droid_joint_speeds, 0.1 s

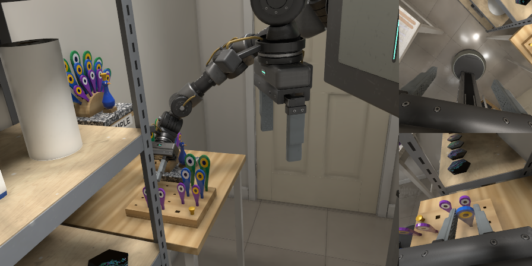R joints 52 48 -88 52 -19 42 -137, 597 -381 116, 39 72 -58, 88 -47 0, 32. L joints 120 21 -100 138 -70 19 -153, 361 139 440, 0 0 -100, 0 -100 0, 110. Torso joints 906. Base. Camera 540 624 663, -10 -92 -38, -99 14 -8

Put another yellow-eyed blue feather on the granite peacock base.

[0.08, 0.15, 0.03, 0.28, -0.07, -0.12, 0.05, 1.00, 0.00, -0.01, 0.00, 0.01, 0.00, 0.00, 0.01, 0.00, 0.002, 0.000, 0.000, 0.00]
